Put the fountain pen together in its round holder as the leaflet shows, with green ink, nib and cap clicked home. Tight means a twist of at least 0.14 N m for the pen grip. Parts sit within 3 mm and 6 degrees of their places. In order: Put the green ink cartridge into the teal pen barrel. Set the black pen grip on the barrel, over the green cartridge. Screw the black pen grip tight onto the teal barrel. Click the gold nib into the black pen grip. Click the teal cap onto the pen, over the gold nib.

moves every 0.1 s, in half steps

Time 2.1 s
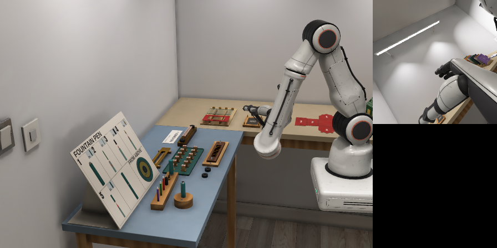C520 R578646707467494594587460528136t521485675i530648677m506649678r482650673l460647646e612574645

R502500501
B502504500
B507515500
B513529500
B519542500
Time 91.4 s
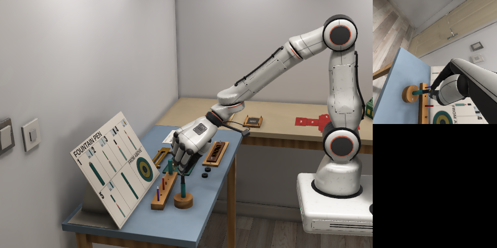C520 R497685625464591521435492425000t521555676i523577678m510563593r486559583l469558575e619567619

Ri501496499
hold
hold
Rt501503499i500496499
Rt501506498i501494498
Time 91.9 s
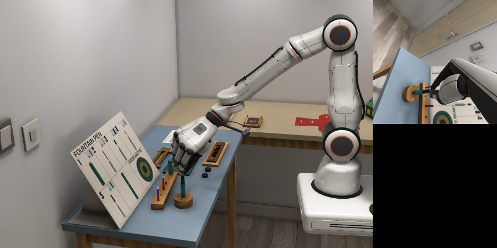C520 R497685625464591521435492425000t522555677i523578678m510563593r486559583l469558575e619567619

Ri501493497m500500498r500501498l501501499
Rt501508498i501492497m500500497l501501498
Rr500501497l500501498
R502502501m500501498
R502506501
R502510501t502508497i501491497
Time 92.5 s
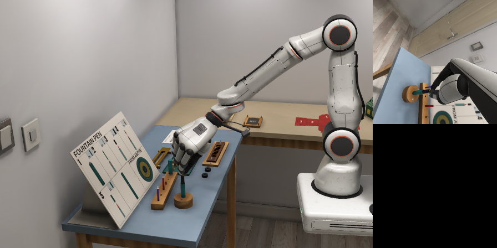C520 R497685625464591521435492425000t521556677i523578678m510564590r486560580l469559573e619567619

R503514500t503510497i502490497
R503518500
R502522501t503505499i501494498m500499502r500500501l501500501
R502524501t502505498m499498504r500499504l501499503
R502498501m499498506r500499505l501498504
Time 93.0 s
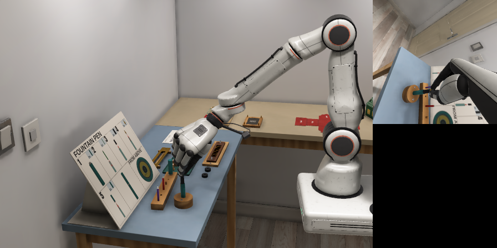C520 R497686625463590521435491425000t520557676i523578678m510564591r486560581l469559573e618567619

R502498501m500499505r500499504l501498504
Rt501506499r500499503
Ri501495499m500500502l501500502
hold
hold
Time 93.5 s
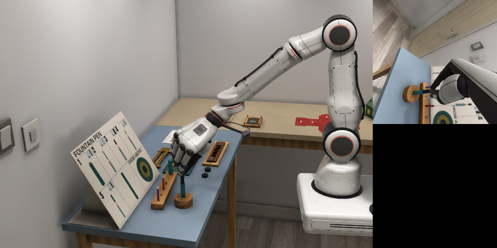C520 R497685625464591521435492425000t520557676i523578678m509562597r486559587l470557579e619567619

R502500501
hold
hold
R500500500
hold
R502500501
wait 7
Rt500504499i500495499
Rt500501500i500499500
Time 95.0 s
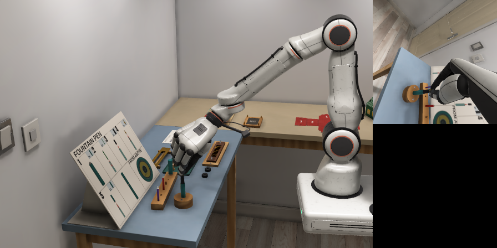C520 R497685625464591521435492425000t520557677i523578679m509562597r486559587l470557579e619567619

R502502501t500499500i500501500
Rt500499500i500502500
Rt500498500i500502500
R500502500t501497500i500503500
Rt501493500i499507500m500500502r500500501l500500501
Rt501486499i498513499m500500503r500500503l500500502
